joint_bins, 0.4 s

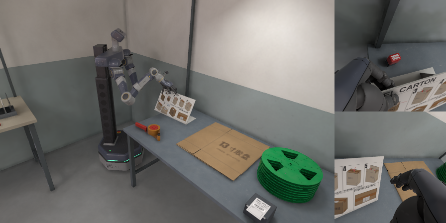R joints 54 64 -51 100 52 -88 26, 550 -268 302, 9 14 -99, 100 0 9, 96, tips 15 -12 123, 21 106 124, 4 106 125, -13 107 122, -28 104 102. L joints -32 31 9 95 -8 -85 91, 558 -29 195, 30 -72 -63, -63 -64 44, 0, tips 15 -39 124, 21 -52 125, 5 -52 125, -13 -50 122, -27 -49 109. Torso joints 524. Base. Camera 603 -1958 996, -3 89 -46, 100 5 2

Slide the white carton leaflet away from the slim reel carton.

128 128 128 128 128 128 128 255 128 128 128 128 128 128 128 128 128 128 128 128 128 128 128 128 124 129 134 129 127 127 0 127 135 132 128 124 130 128 126 130 128 127 129 128 128 128 128 128 128 128
